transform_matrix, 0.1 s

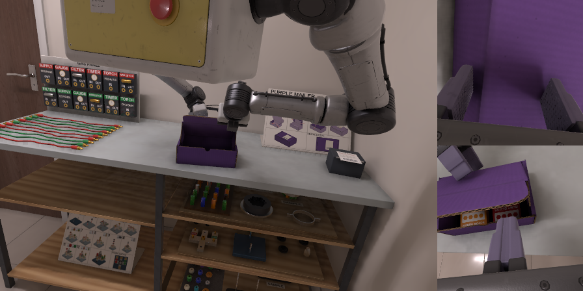R 387 10 189, 71 35 -61, 44 -90 0, 0. L 512 169 101, -44 -60 -67, -64 -31 70, 80. Base. Camera -395 -296 415, 86 38 -34, 43 -90 10
right matrix: 0.545 0.442 0.713 0.387 0.268 -0.897 0.352 0.010 0.795 -0.001 -0.607 0.189; gripper: 0.000
left matrix: 0.629 -0.642 -0.439 0.512 -0.738 -0.313 -0.598 0.169 0.247 0.700 -0.670 0.101; gripper: 0.080
base: 0.000 0.000 0.000

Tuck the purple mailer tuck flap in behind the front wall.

right matrix: 0.605 0.442 0.663 0.376 0.297 -0.897 0.328 0.049 0.739 -0.001 -0.674 0.212
left matrix: 0.628 -0.644 -0.437 0.512 -0.738 -0.314 -0.598 0.169 0.247 0.698 -0.672 0.101
